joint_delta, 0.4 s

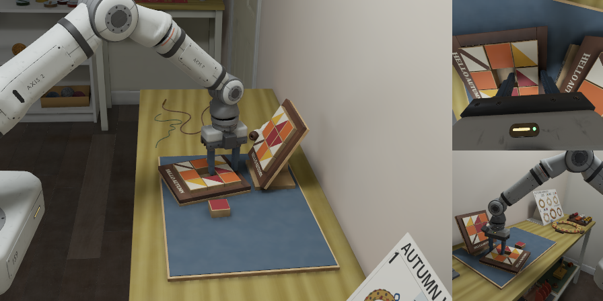R joints -35 52 80 0 48 -77, 584 365 46, 0 0 -100, 93 37 0, 55. Torso joints 504. Base. Camera 533 -905 780, 4 88 -47, 100 -2 4

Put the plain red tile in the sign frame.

R506478513500509499505 B500500500
